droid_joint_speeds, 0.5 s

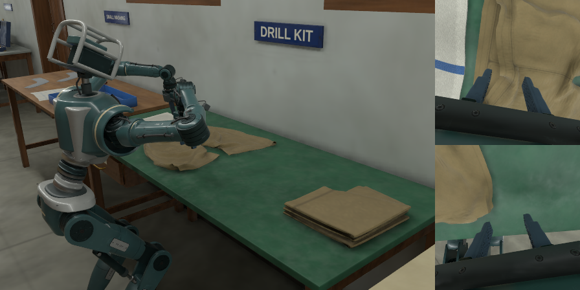R joints 115 70 -92 133 -68 99 -122, 304 -252 937, -1 1 -100, 12 -99 -1, 55. L joints 115 37 -109 94 102 -80 53, 519 175 921, 17 0 -98, -1 -100 0, 53. Torso joints 262. Base. Camera -539 -1602 1519, 55 76 -35, 80 -60 -4

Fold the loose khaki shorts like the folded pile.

[0.02, 0.02, 0.03, 0.06, 0.05, 0.05, -0.03, 0.50, 0.01, 0.00, 0.01, 0.03, 0.00, -0.01, 0.02, 0.51, 0.000, 0.000, 0.000, 0.000]
